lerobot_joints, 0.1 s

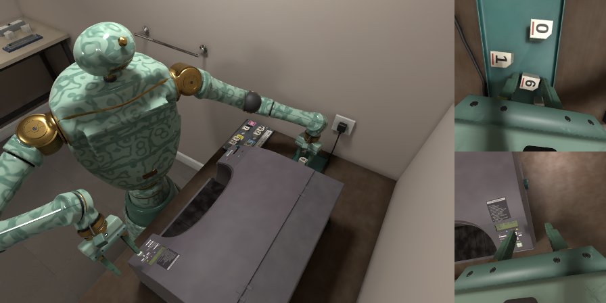R joints 68 58 -61 133 -153 98 19, 460 -195 270, 49 19 -85, 36 -93 0, 60. L joints 22 53 7 49 90 -105 -83, 369 638 32, 4 -18 -98, -99 -17 -1, 46. Torso joints 326. Base. Camera 877 -134 1041, -56 38 -74, 58 81 -2
{"right_j1.pos": 68.3, "right_j2.pos": 57.7, "right_j3.pos": -61.0, "right_j4.pos": 133.5, "right_j5.pos": -152.6, "right_j6.pos": 98.3, "right_j7.pos": 18.7, "right_grip.pos": 54, "left_j1.pos": 22.2, "left_j2.pos": 52.5, "left_j3.pos": 7.3, "left_j4.pos": 49.1, "left_j5.pos": 90.2, "left_j6.pos": -105.4, "left_j7.pos": -83.5, "left_grip.pos": 42, "t1.pos": 325.8, "forward.pos": 0.0, "left.pos": 0.0, "turn_left.pos": 0.0}

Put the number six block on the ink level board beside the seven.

{"right_j1.pos": 68.3, "right_j2.pos": 57.7, "right_j3.pos": -61.0, "right_j4.pos": 133.5, "right_j5.pos": -152.6, "right_j6.pos": 98.3, "right_j7.pos": 18.7, "right_grip.pos": 54, "left_j1.pos": 22.5, "left_j2.pos": 52.3, "left_j3.pos": 7.1, "left_j4.pos": 48.4, "left_j5.pos": 89.7, "left_j6.pos": -104.8, "left_j7.pos": -84.1, "left_grip.pos": 42, "t1.pos": 325.8, "forward.pos": -0.1, "left.pos": 0.0, "turn_left.pos": 0.0}
